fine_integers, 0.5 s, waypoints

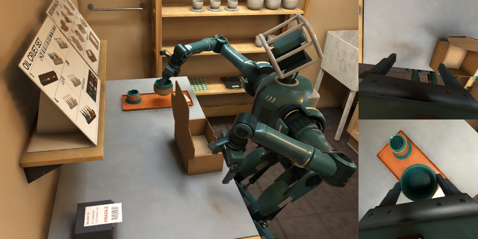R 518 -364 973, 39 -24 -89, -50 -87 1, 91. L 416 355 1012, 18 -24 -95, 5 -97 25, 110. Base. Camera 714 1115 1728, -16 -82 -55, -98 17 3
51755,-36432,97350,28339,-7530,6799,9051,41633,35482,101155,28768,1097,2489,10974,0,0,0

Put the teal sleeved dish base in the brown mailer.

49952,-24734,100616,28411,-7408,6934,8059,41635,35480,101176,28768,1096,2494,10974,0,-3,0
